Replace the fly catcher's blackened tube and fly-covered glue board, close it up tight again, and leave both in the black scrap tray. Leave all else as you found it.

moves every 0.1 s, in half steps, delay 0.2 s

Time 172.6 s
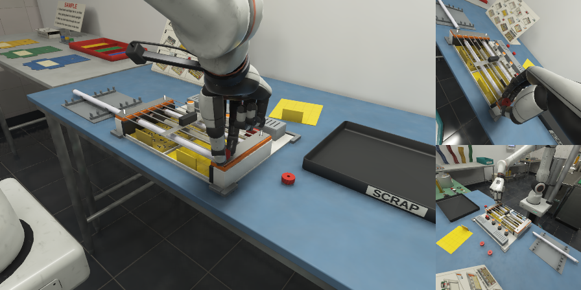C531 R504575372502600499518501598019t521546676i534586677m509587678r486561580l469559572e411462324

R503498501500412504500
R503498501500414504500
R504498503498424505500
R504498503498448505500
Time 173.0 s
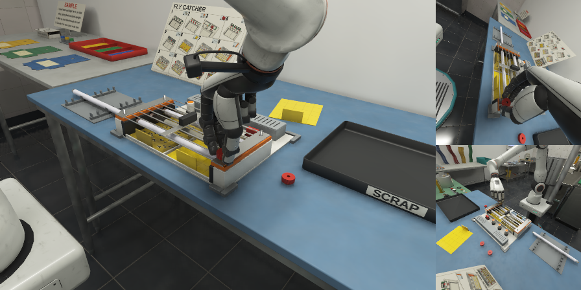C531 R504575372503600500454501589019t521546676i534586677m509587678r486561580l469559572e429464327

R501498502498470505500
R501498502499488503500
hold
hold
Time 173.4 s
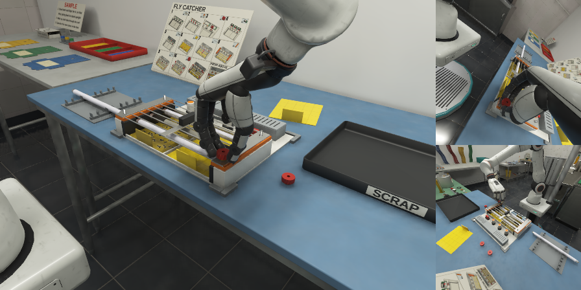C531 R505575372501600500426501567019t521547676i534586677m509587678r486561580l469559572e440468331

R501498502499500503500t499508497i499497499m500496498
Rt500501500i500499500m500499500
Rt500499500i500501500m500501500
R500496500500506500500t500499500i500502500m500502500
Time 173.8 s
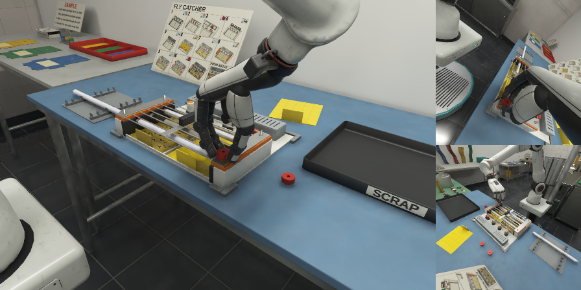C531 R505575372500600500425500566019t521546676i534587677m509587678r486561580l469559572e441469332

R500496500500520500500t499498500i500502500m500502500
R498496501500538500500t500498500i500503500m500503500
R497496499500566500500t500494500i500506500m500506500r500499502l501498503
R496494497502588499500i500505500r500499505l501497504
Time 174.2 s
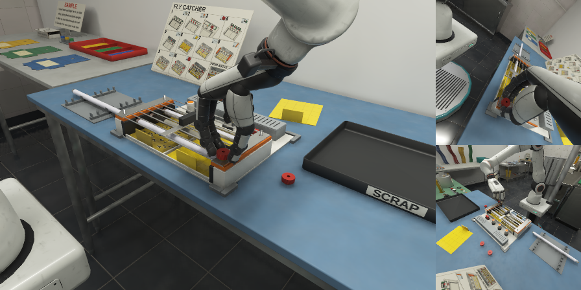C531 R505575372500600500432500574024t521544676i534589678m509589678r486561580l469559572e440468331

R496492497501596497500r500498505l501497508
R497492499501596497500r500498509
R497494499500594496500l500499505
R496496500500586496500r500499507
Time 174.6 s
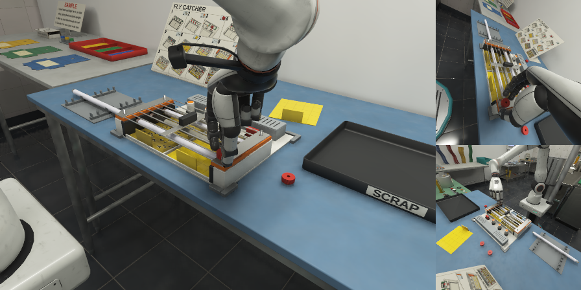C531 R505574372499600499490501600035t521538676i534594678m509595678r486559585l470556579e426464327

R496496500502576495500r500500503l501500503
R497498499502566495500r500500502
R497498499500556496500
R497498499499548498500l500500501
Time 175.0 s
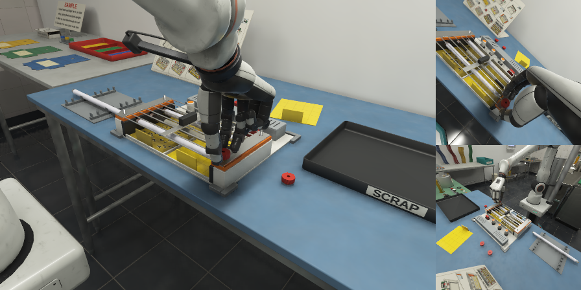C531 R504574372499600500550501587035t521538676i534594678m509595678r486557593l470555583e405462323

R500498500499542498500
R500498500498538496500
R498498501499532498500
R498498501499528498500
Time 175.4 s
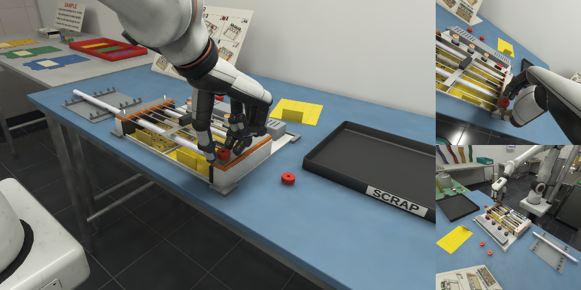C531 R504574372499600500577501563035t521538676i534594678m509595678r486557594l470555584e395463320

R500500500499528498500
R500500500499526498500
R501500502497526499500
R500500500497526499500
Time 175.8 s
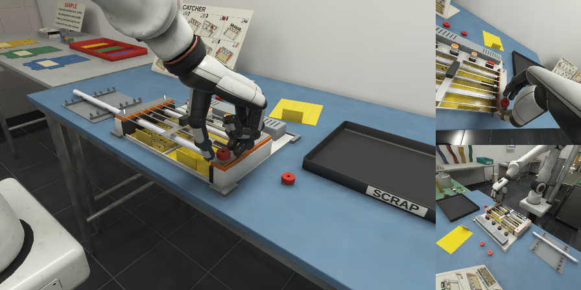C531 R504574372500600500589500545035t521538676i534594678m509595678r486557594l470555584e392464317

R500498500500528500500
R500498500500530500500
R500500500497536499500
R500500500497542499500
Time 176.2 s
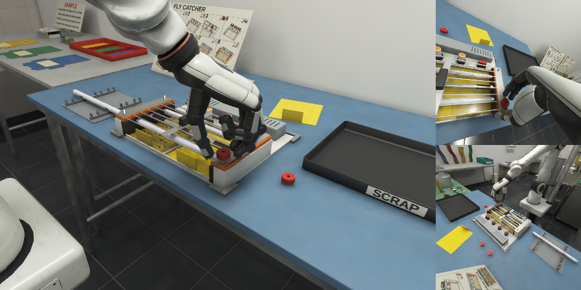C531 R504573372500600500597500525035t521538676i534594678m509595678r486557594l470555584e392464315

R503500501497552499500
R503498501497560499500
R503500501498574501500
R500500500498590501500
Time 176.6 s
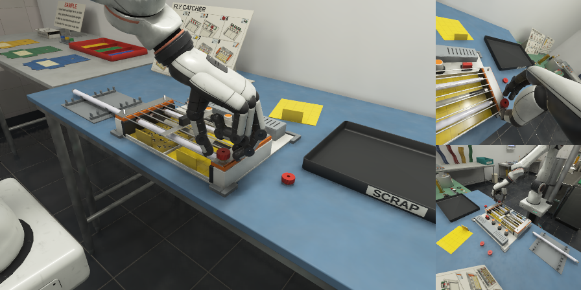C531 R504573372500600500600500490035t521538676i534594678m509595678r486557594l470555584e396463315

R500502500497598499500
R501502502498600501500
R501502502497600504500
R498502501497598504500
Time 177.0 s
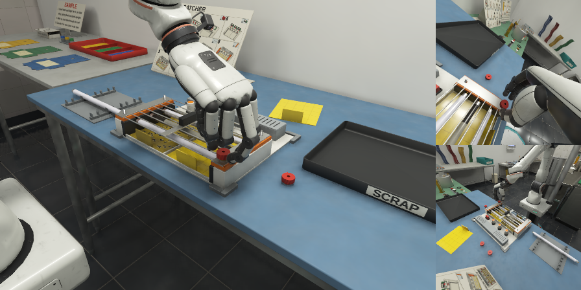C531 R504573372501600501571500429035t521538676i534594678m509595678r486557594l470555585e409462325

R498504501499600503500
R498504501499602503500
R499506498500600504500
R499506498500598504500
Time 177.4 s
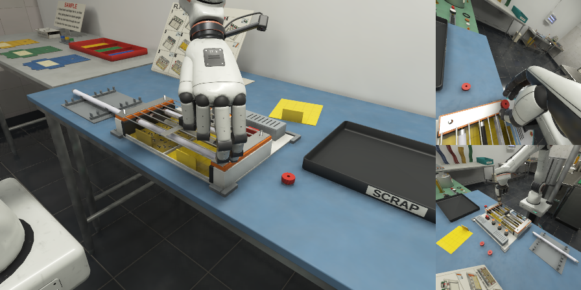C531 R505573373502600500503500400035t521538676i534594678m509595678r486557594l470555585e426465341

R497506499502596504500
R498508501502592504500
R497506499502572504500
R499502498504546503500
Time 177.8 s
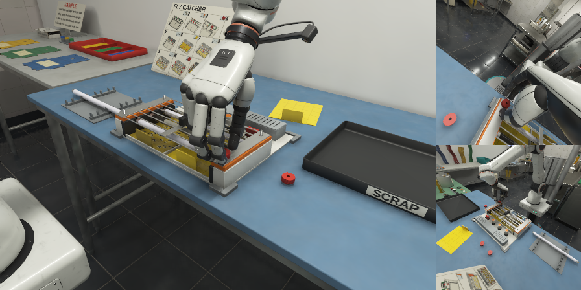C531 R505574372501600499435500424035t521538676i534594678m509595678r486557594l470555585e441471347

R497500499503524501500
hold
hold
hold
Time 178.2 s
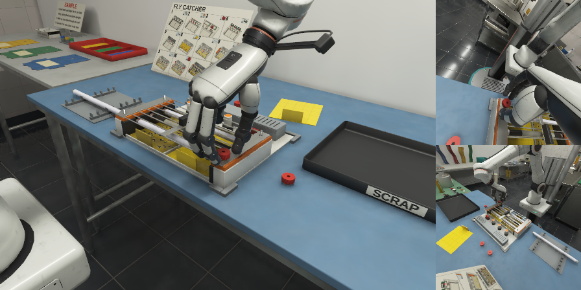C531 R505575372500600499415500447035t521538676i534594678m509595678r486557594l470555585e447474346

Rt500504500i500497500m500495500
Rt500510500i500492500m500490500
Rt500502500i500500501m500499500
Rt501506499i499498500m500498499r500500498l500500498
Rt501508498i499497499m500497498r500500496l501501496
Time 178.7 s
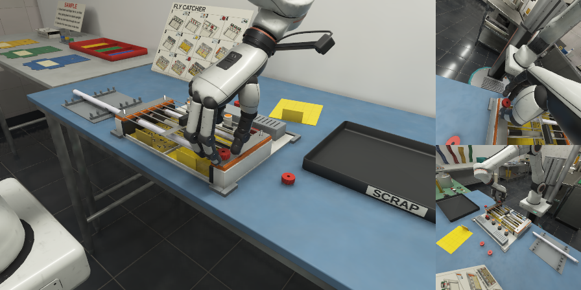C531 R505575372500600500415500447027t521542677i534591678m509590678r486557594l470555585e447474346

Rt501512497i499493498m500493498r500500496
Rr500500496l501501496
Rr500500496l501501497
R499498498502494499500t501510497m499494498r500500496l501501497
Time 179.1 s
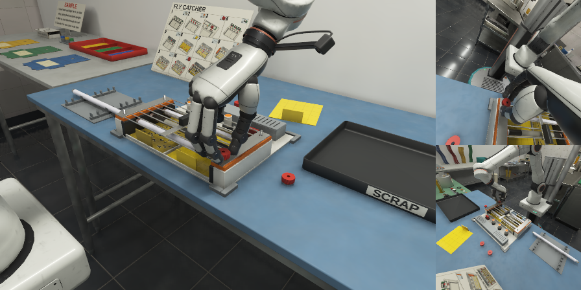C531 R505575372500600500415500447020t522547676i533587677m509588677r486557590l470556581e447474346

R499498498502478499500r500501496l500501497
R497498499500456500500i500497499r499501496l500501497
R497498499500430500500t500511497m500494498r499501496l500501497
R497498499500412500500t499512497i500496499m500494498r499501496l500501497
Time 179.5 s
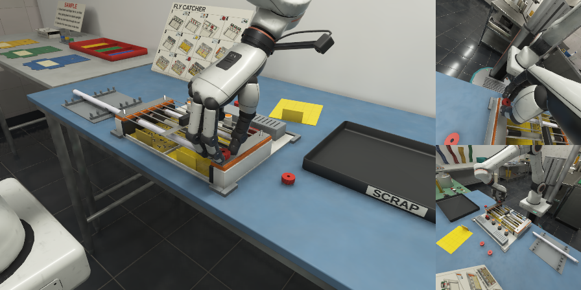C531 R505575373500600501419500441019t522547676i533586677m509588677r486558585l470558577e446474347

R496498497499406498500
R498498496499402498500r500502498l500501498
R498498496499402498500r500502499
R498498496500404500500
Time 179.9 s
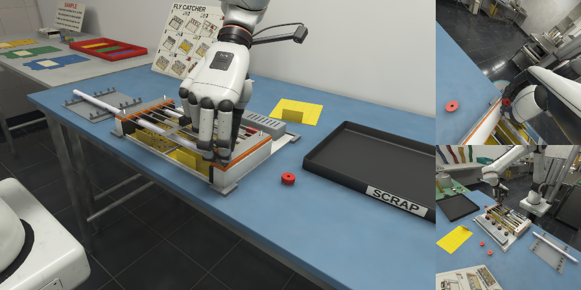C531 R505575373499600501468501405018t523547676i533585677m509587677r486559581l469559573e437469346

R498498496500404500500
R498498496499404498500
R498498496499404498500
R499498494502406499500
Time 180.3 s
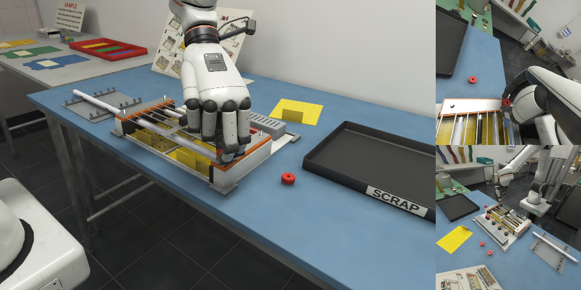C531 R504575373498600500541501409018t522546676i533585677m509587677r486560580l469560572e421464337

R499500494502406499500
R499500494502412499500
R499500494504424498500
R499500494504436498500t497513496i499498500r500501499
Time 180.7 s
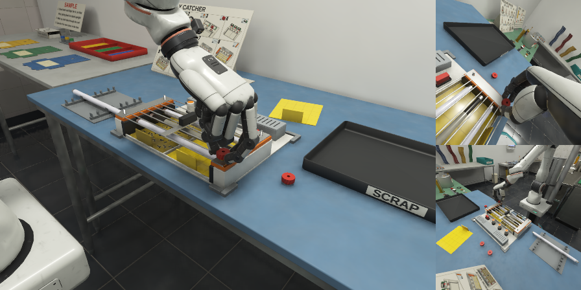C531 R504575373498600499591501459018t523546676i533585677m509586677r486560580l469560572e405462321

R500500496502448499500
R500502496502460499500
R500500496504468498500
R502500495503472501500
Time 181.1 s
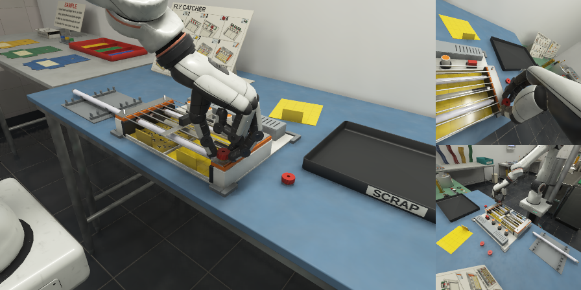C531 R504575373499600499600501509018t523547676i533586677m509587677r486561579l469560572e395463315

R502502495503474501500
R503502496502476499500
R503500496502478499500
R503502496501480502500
